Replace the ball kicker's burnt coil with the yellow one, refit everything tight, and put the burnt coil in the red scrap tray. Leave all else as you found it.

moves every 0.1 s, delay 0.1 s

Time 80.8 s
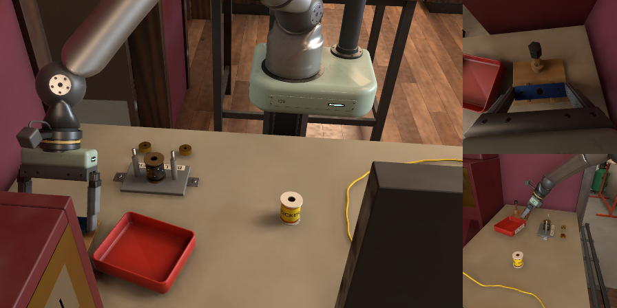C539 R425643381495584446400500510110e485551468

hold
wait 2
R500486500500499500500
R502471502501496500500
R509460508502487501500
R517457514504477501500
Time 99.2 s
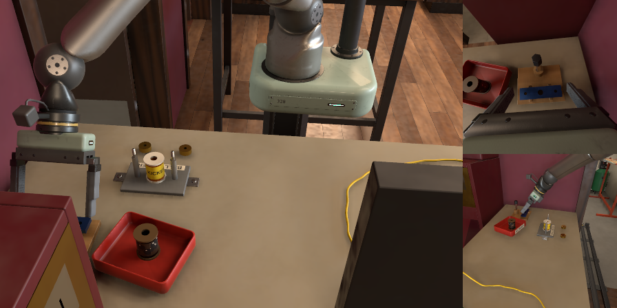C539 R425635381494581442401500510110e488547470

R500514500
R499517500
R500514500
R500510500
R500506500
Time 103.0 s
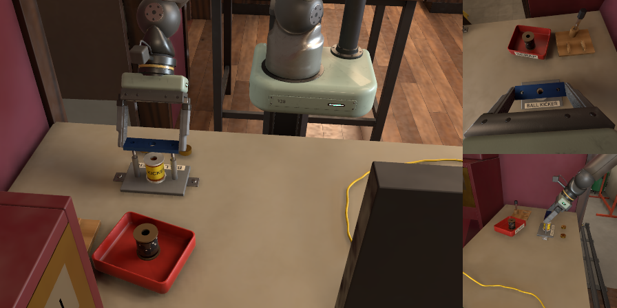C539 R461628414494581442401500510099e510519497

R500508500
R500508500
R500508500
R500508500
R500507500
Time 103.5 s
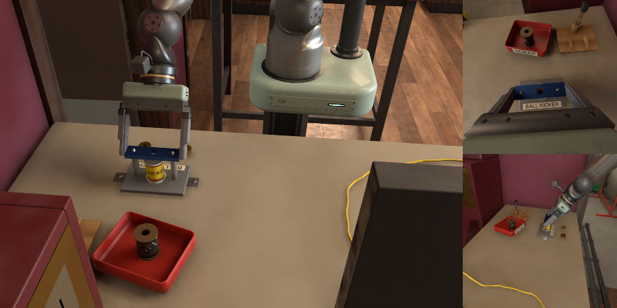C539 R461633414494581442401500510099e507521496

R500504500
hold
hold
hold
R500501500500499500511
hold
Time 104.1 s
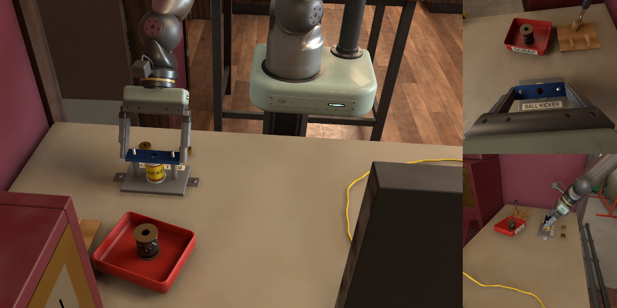C539 R461634414494581442400500510099e506521495

R500501500500500500500
hold
hold
hold
R500488500
R500476501501497502500
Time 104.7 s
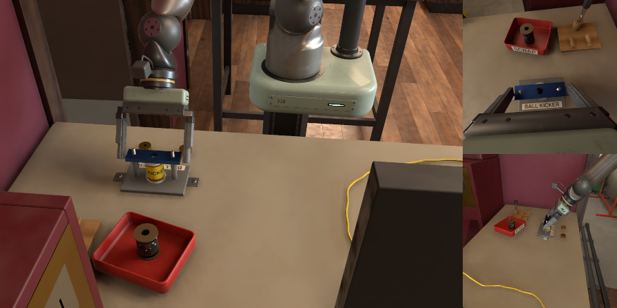C539 R461634414495581442400500509110e506521495

R503474504506483511500
R505480508511468520500
R507489512512461523500
R508498515512458522460
R509504515513456521460
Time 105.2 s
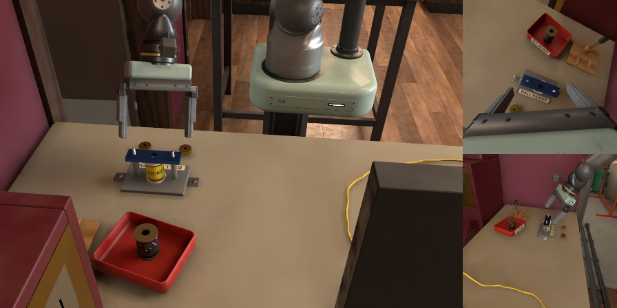C539 R463623418496588453412474460107e515517499

R509507514512456519460
R508509513512455517465
R507510513512455515500
R507511512511454514500e494502499
R507511512511453512500
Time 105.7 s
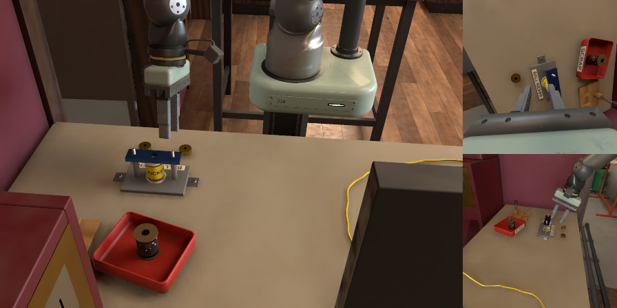C539 R468628426497596471486471405035e516517499

R507512513512453510500
R507513512512453508500
R506513511511452505500
R506513511510453503500
R506515510509458502500
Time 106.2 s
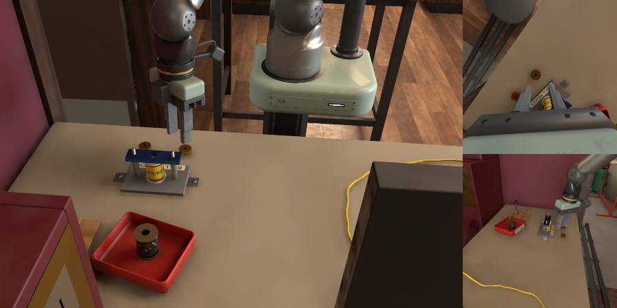C539 R472635432500600491572494431035e511519497

R505515509507467501500
R503510505504481500500
R501504502
R500501500
hold
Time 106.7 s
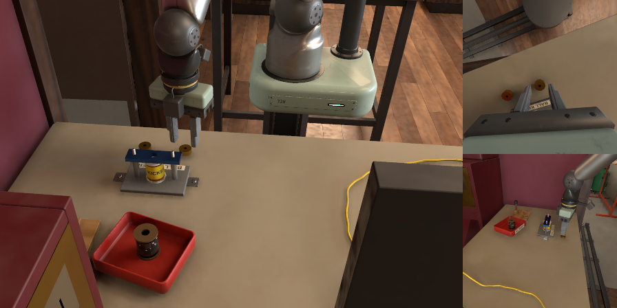C539 R473640435500600500594500465035e508521494

hold
R500506500
R500512501
R500513501
R500511500
R500508500
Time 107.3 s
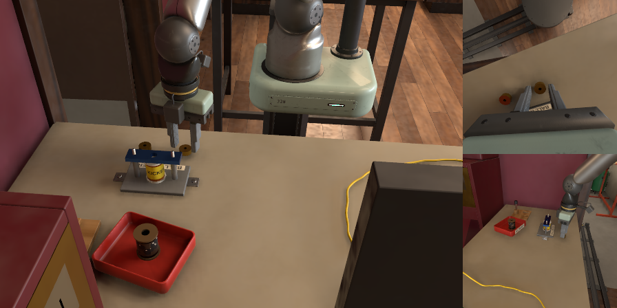C539 R473644436500600500594500465035e506523492

R500506500
hold
hold
R500500500500500500465
hold
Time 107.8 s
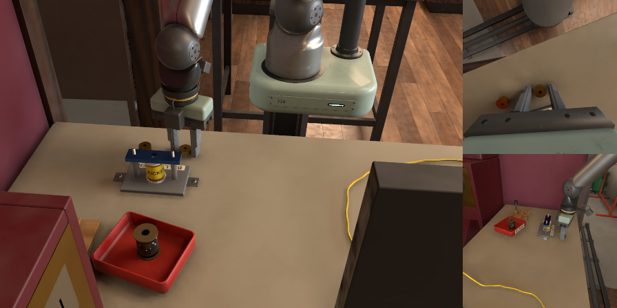C539 R473647436500600500593500464035e505524491

hold
hold
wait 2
R500488500500490500500
R500476499500478500500
R500473499500465500500
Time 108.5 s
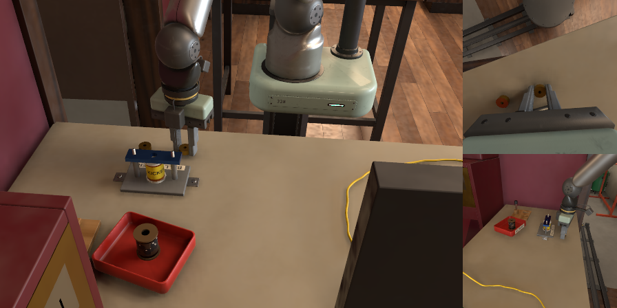C539 R473645435500600500596500470023e506523492

R499476497500455500500
R499477495500452500500e497496514
R499477494500451500500
R498479492500450500500
R499480490500450500500
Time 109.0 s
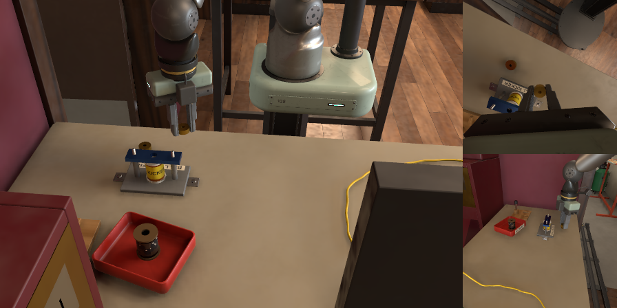C539 R473630433500600500582500558023e506520500

R498482487500451500500
R497484484500451500500
R497489481500450500500
R497493479500450500500
R496498478500450500500
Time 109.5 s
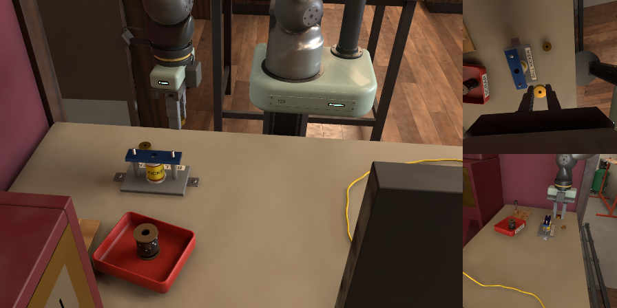C539 R472621424500600500500500600023e499523499

R496503478499453500500e475515492
R497510481499462500500
R497515485500474500500
R499511491500486500500
R500505497
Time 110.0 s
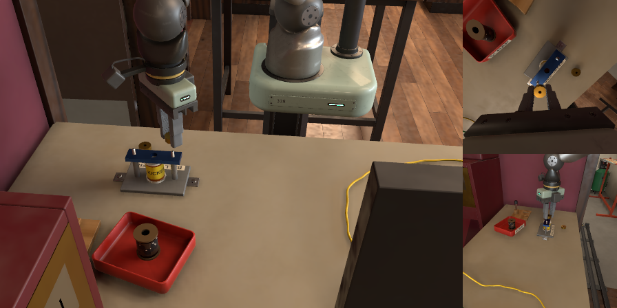C539 R470625415500600500437500578023e490530495

hold
hold
hold
R500503500
R500506500
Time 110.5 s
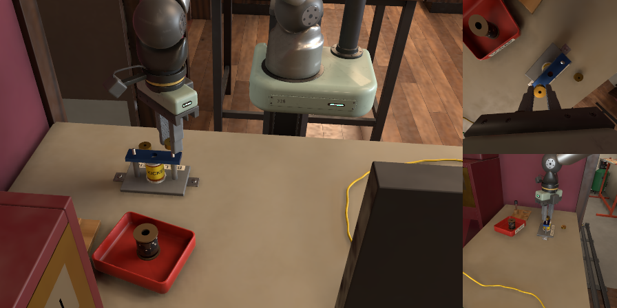C539 R470626414500600500434500575023e489530494

R500508500
R500507500
R500506500
R500505500
R500503500
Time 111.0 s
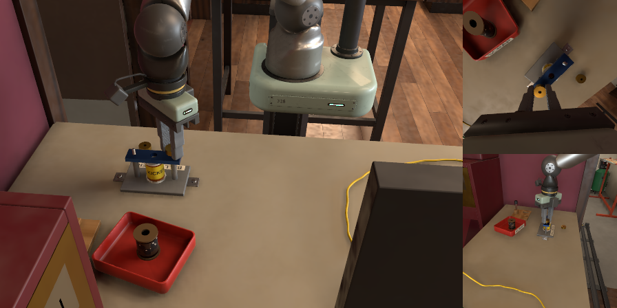C539 R470630414500600500434500575023e488531493

hold
hold
R500501500500525500500
R500501500500550500500
R500501500500558500500
R500501499500558500500
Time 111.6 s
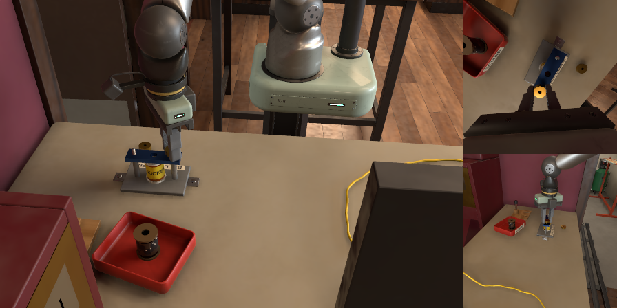C539 R470630414500600500466500594023e491530492

R501501499500558500500
R501501499500559500500
R500502499500559500500
R500502499500558500500
R500502499500558500500
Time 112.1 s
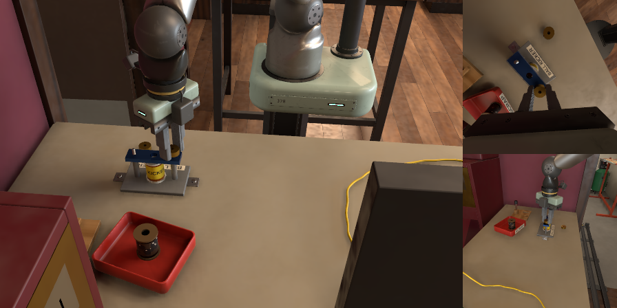C539 R470630414500600500570500571023e499527487

R500502499500559500500
R500502499500559500500e510499494
R500502499500559500500
R500502499500558500500
R500502499500558500500
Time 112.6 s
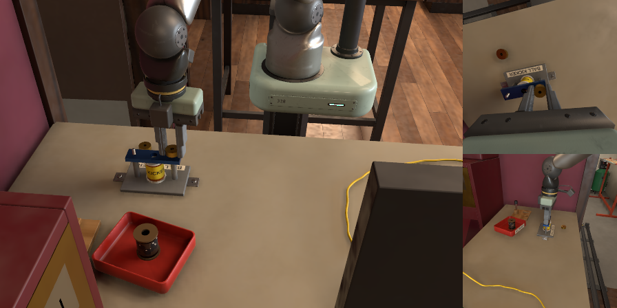C539 R470630414500600500594500467023e506526484

R499502499500559500500
R499502499500559500500
R499502499500559500500
R499502499500558500500
R499502500500558500500
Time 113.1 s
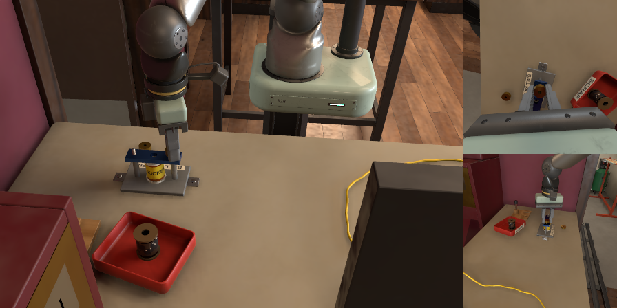C539 R470630414500600500500500400023e514526479

R499502500500559500500
R499502500500559500500e509502493
R499502500500558500500
R499502500500558500500
R500502500500556500500
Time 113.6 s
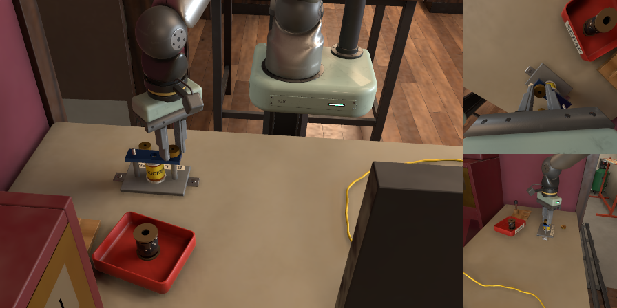C539 R470630414500600500416500446023e519527476

R500502501500540500500
R500502501500521500510
R500502501501509500509
hold
R500500499500500500500
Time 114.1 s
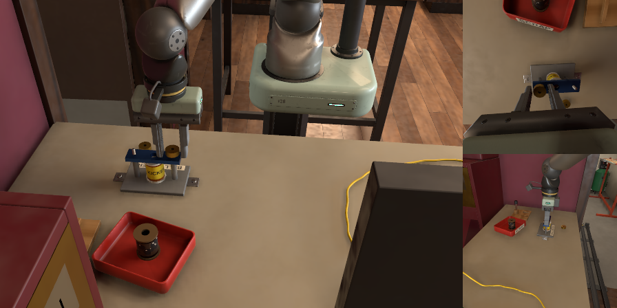C539 R470631414500600500400500507032e523528473

hold
R500500500
hold
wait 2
R500500500500475500500
R500500500500450500500
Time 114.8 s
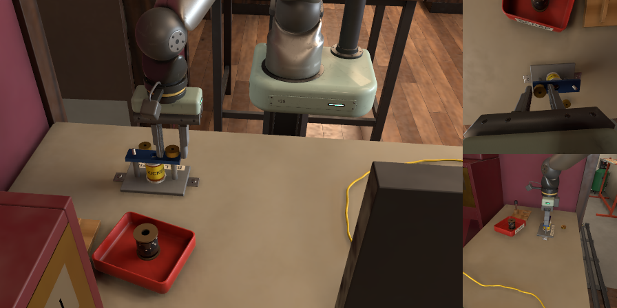C539 R470631414500600500400500501032e523528473

R500500500500442500500
R500500500500442500500
R500499500500442500500
R500499500500441500500
R500500500500441499500
